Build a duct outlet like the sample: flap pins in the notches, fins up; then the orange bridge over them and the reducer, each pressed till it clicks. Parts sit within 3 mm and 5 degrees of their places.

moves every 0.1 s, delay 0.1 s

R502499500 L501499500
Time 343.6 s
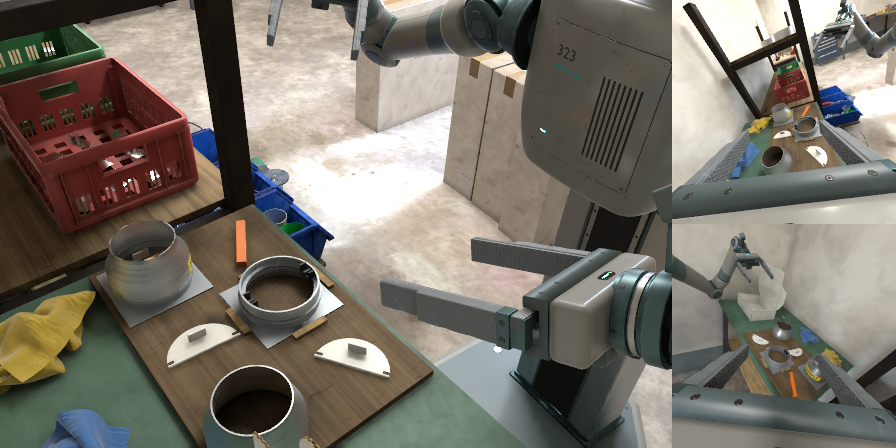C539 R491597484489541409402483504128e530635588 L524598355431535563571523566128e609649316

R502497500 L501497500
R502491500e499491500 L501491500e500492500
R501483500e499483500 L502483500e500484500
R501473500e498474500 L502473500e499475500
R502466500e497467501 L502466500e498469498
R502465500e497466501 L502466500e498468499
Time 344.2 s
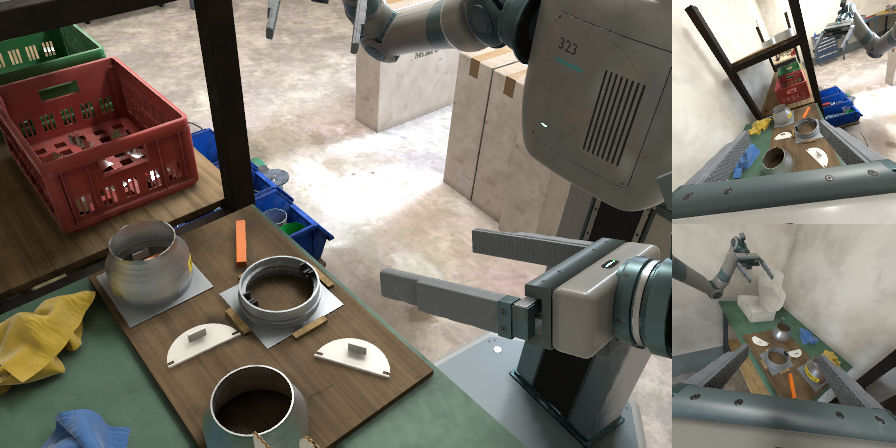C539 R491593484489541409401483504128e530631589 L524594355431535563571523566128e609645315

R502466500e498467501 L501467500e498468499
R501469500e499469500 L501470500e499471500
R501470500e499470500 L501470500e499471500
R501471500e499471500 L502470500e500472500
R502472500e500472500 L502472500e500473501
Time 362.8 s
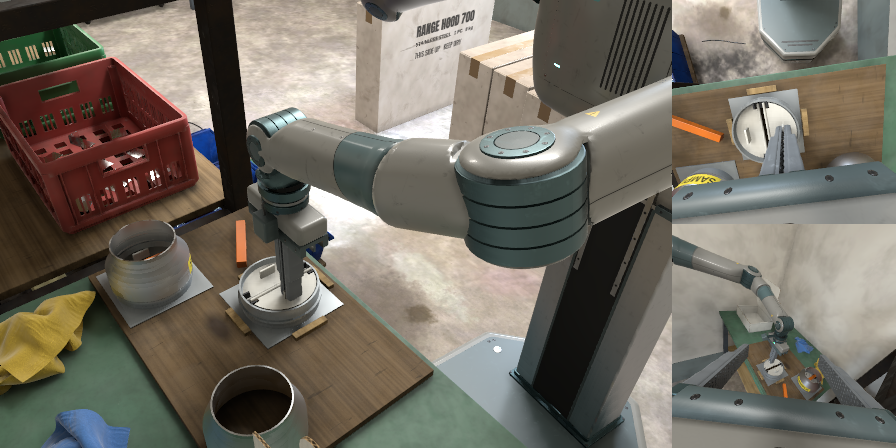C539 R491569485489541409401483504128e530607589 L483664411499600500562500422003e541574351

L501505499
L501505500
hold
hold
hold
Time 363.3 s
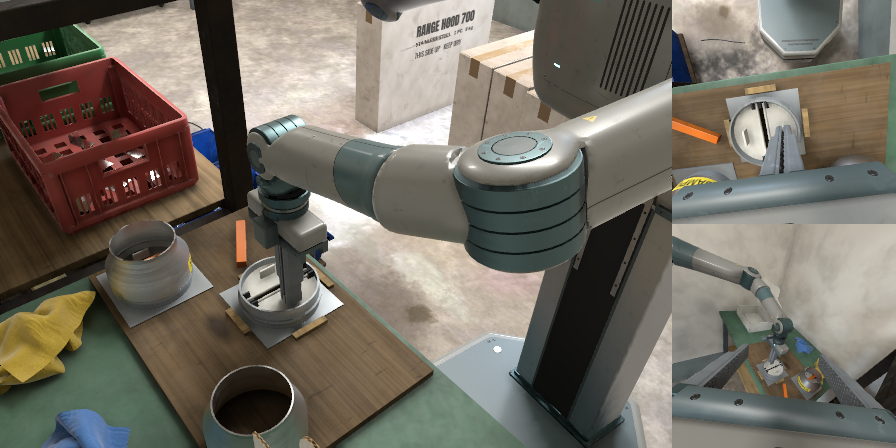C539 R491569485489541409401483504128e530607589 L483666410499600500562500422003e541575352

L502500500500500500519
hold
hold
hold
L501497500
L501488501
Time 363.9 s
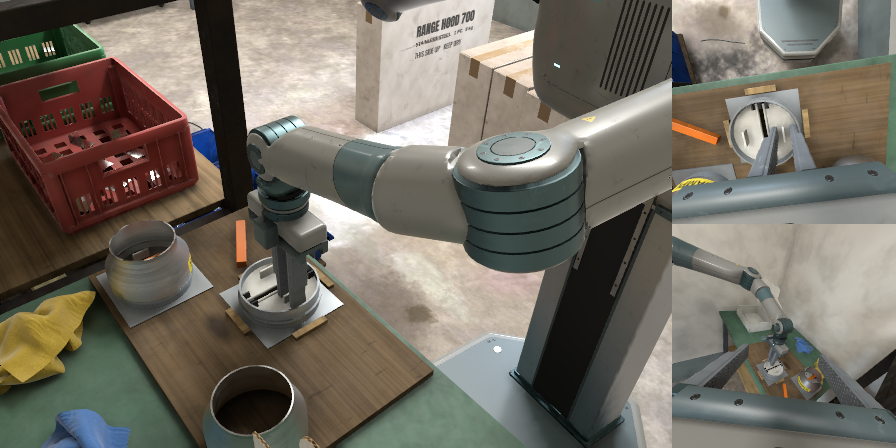C539 R491569485489541409401483504128e530607589 L483667411500600500562500422022e541576352

L499479503502498499500
L495471511506492498500
L490469519511485496500
L485474526515479494500
L482483530518475493500
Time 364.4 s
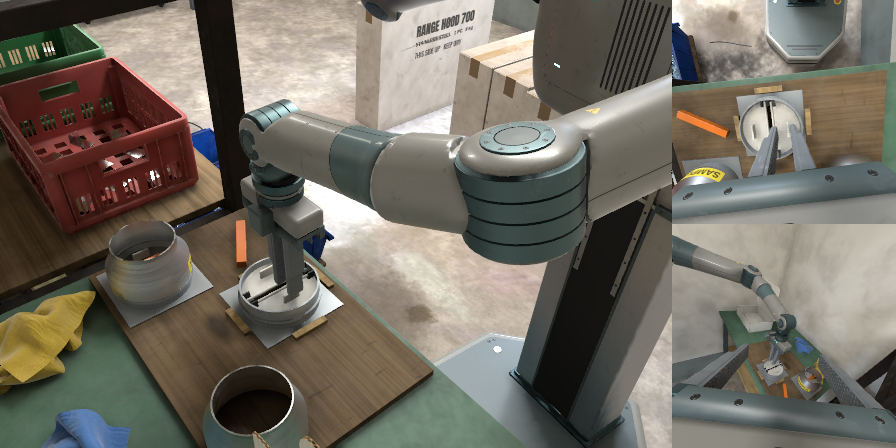C539 R491569485489541409401483504128e530607589 L482660413501600504567503426022e540573352

L480490533519474492500
L480493534520473493500
L479494534520473493500
L479494533519473493500
L478494533519473493500
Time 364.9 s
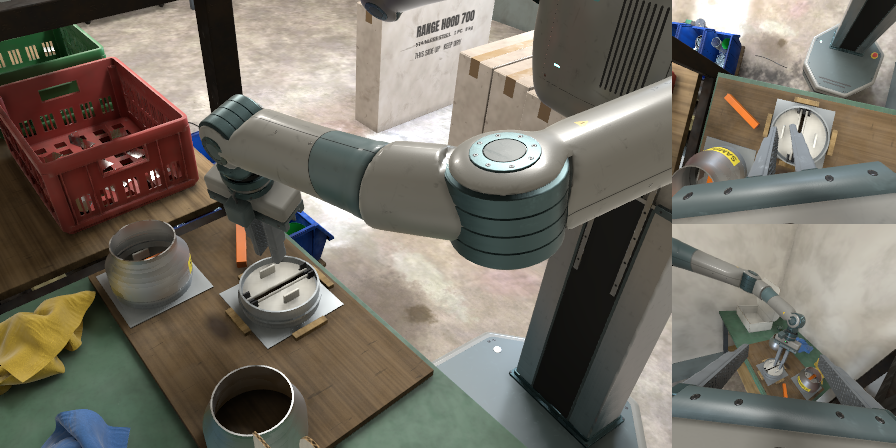C539 R491569485489541409401483504128e530607589 L473655427505594532590510458022e539581357

L478494533519473493500
L477494533520473493500
L477495532520474493500
L478501531519474493500
L479510528517476494500
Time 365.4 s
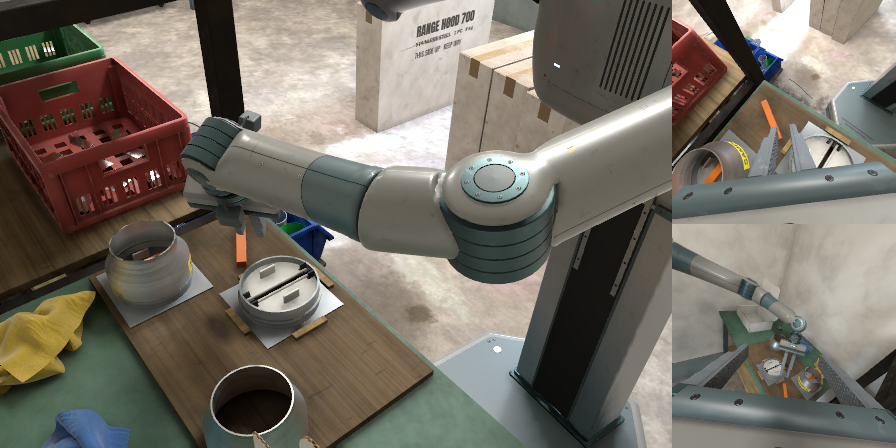C539 R491569485489541409401483504128e530607589 L465653438500584554599507490022e539587360

L485518521513482496500
L491523513508489498500
L496518506
hold
hold
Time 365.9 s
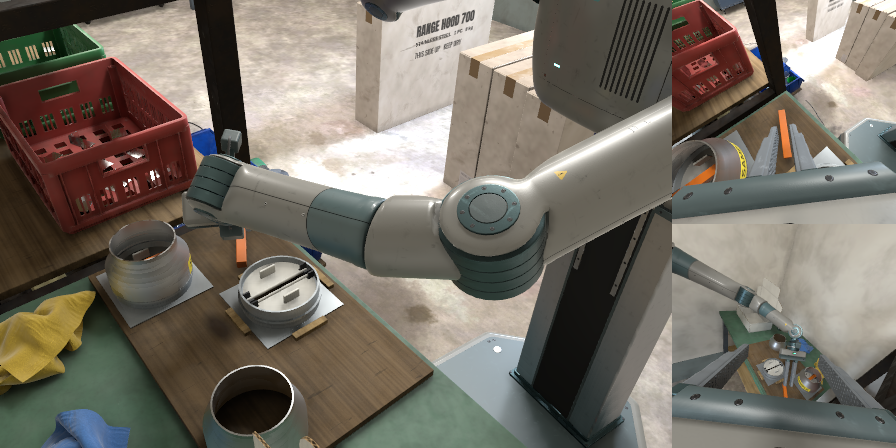C539 R491569485489541409401483504128e530607589 L459659446491575566599500513022e541597365

L502500500
hold
hold
hold
hold
L500506507500499500512
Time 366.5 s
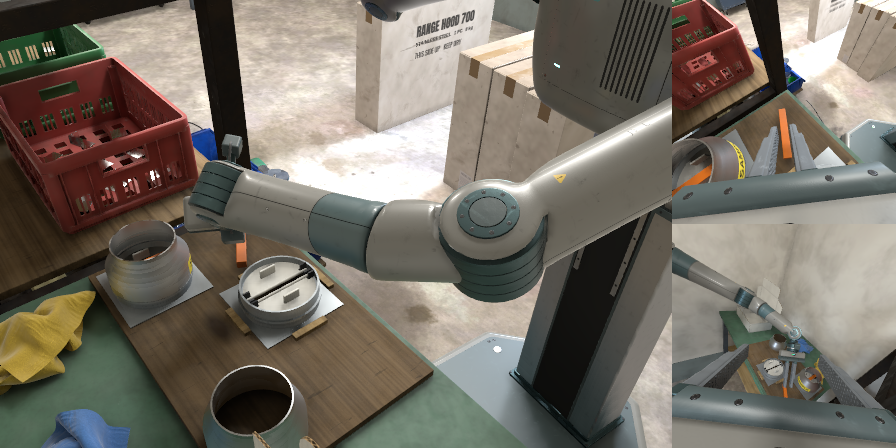C539 R491569485489541409401483504128e530607589 L459660446491575566599500514022e541598365

L499513513
L498520518
L498524517
L499524512
L500522508500500500500
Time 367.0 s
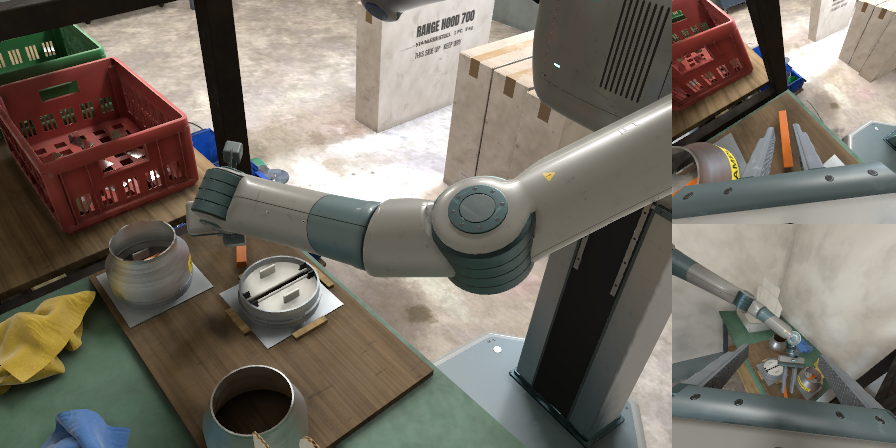C539 R491569485489541409401483504128e530607589 L458667451490575566599500515034e540601370

L501516503
hold
hold
hold
hold
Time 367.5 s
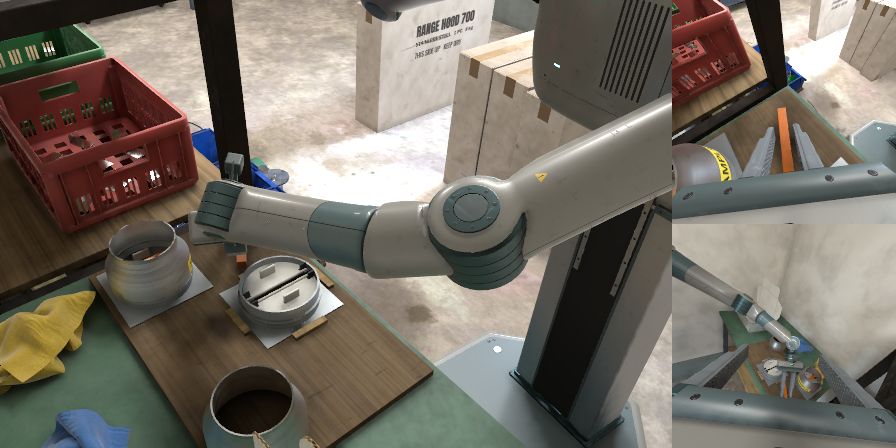C539 R491569485489541409401483504128e530607589 L457672453491574566599500514034e540604375

hold
L502499500500500500466
hold
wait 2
L502492499
L502482499
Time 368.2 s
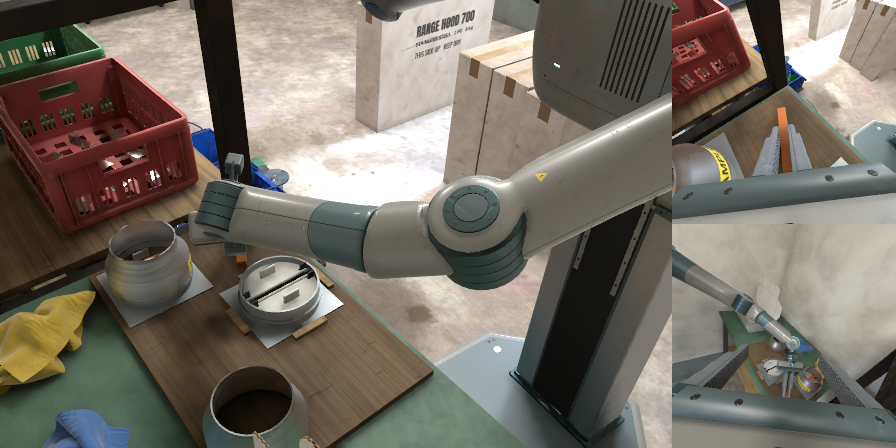C539 R491569485489541409401483504128e530607589 L457672453491575566599500514015e540604374

L502467498500497500500e498481483
L503453496500492500500
L504451492500485500500
L506460487500478500500
L508474484500472500500
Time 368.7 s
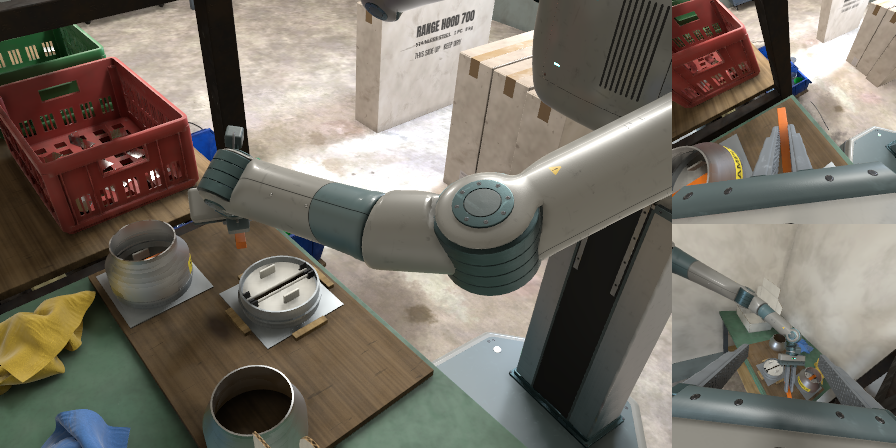C539 R491569485489541409401483504128e530607588 L457659451484575564597500524015e540597366

L509486483501469500500
L510492483501467500500e515491465
L510495483502467500500e515501473
L510496482501466500500e515510480
L510496481501466500500e514516486
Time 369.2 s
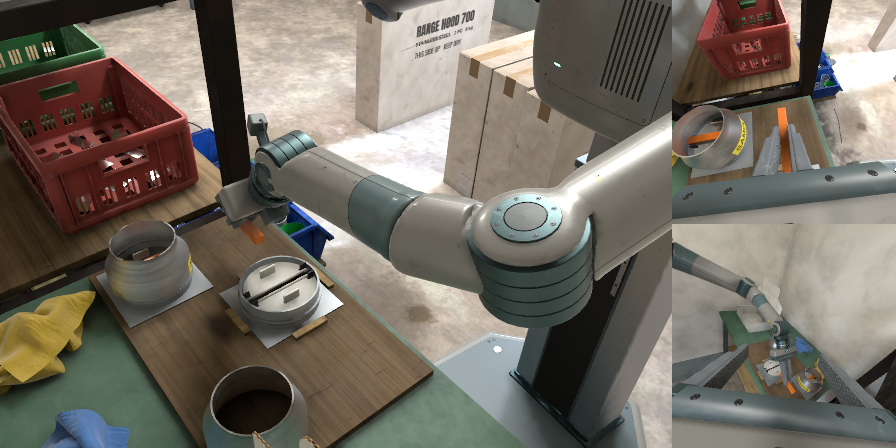C539 R491569485489541409401483504128e530607588 L461654444458575551577500564015e547590348

L510497480501466500500e512521493
L509497479501466501500e509521498
L509496479500465501500e505518503
L509496478500465501500e503517507
L510495478500465501500e501519512
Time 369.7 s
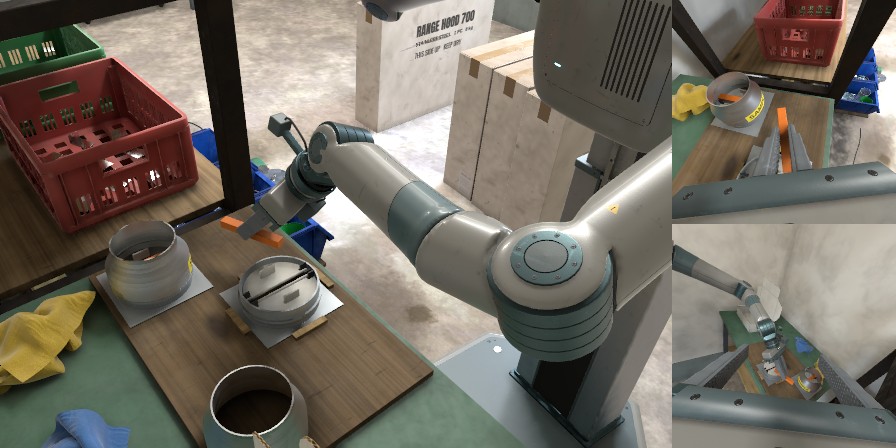C539 R491569485489541409401483504128e530607588 L464654437441575530545500589015e550596346

L511496477500465501500e500520516
L512496477500465501500e498519519
L513497478500466500500
L514497478500466500500
L515498478500466500500e489505525
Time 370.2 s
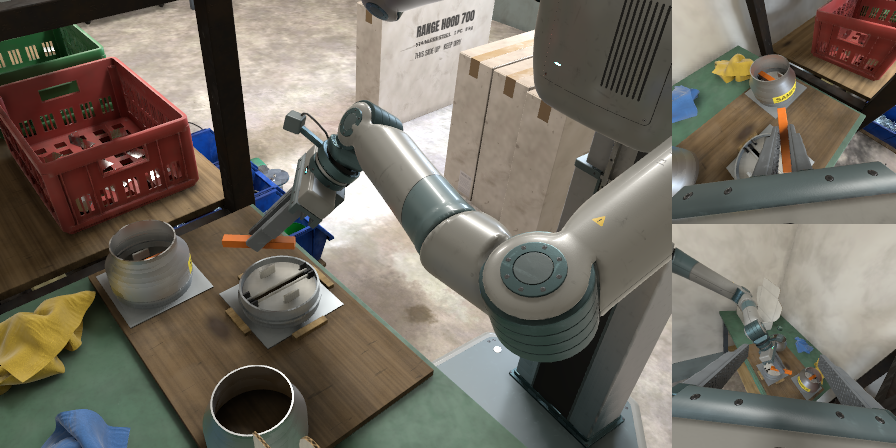C539 R491569485489541409401483504128e530607588 L468653429434575501501499600015e550603351

L516497478499466500500e483491524
L517498478499466500500e478479523
L516500478499466500500e477474524
L516505479500467500500e479475523
L515512482500471500500e482479522
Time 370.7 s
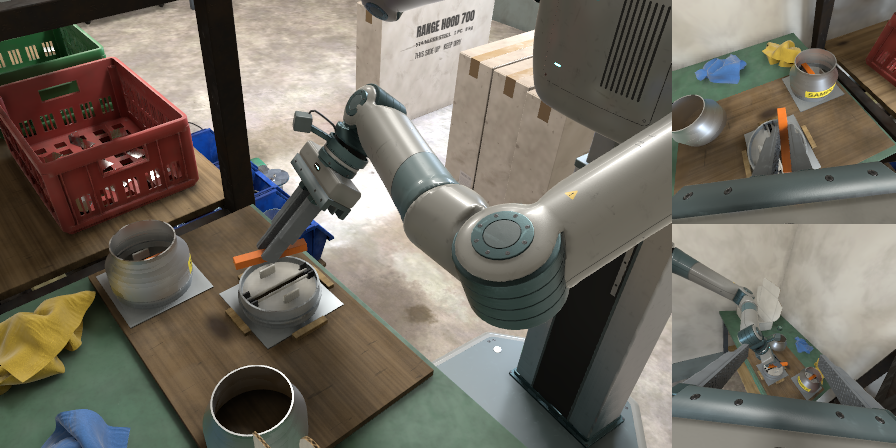C539 R491569485489541409401483504128e530607588 L473653420440575472458500591015e545601359

L512520487500479500500e486484519
L508520492e491490514
L504515495500494500500e495494508
hold
R502499499 L502502499
